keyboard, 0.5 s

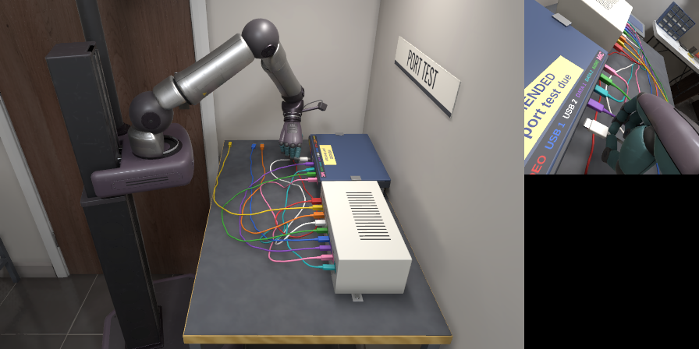R 110 661 1157, 4 100 -2, -11 -2 -99, 0, tips 17 38 106, 19 52 107, 7 45 62, -10 43 56, -22 42 51. Base. Camera 710, -1 52 85, 100 1 0

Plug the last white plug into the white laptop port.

> d8
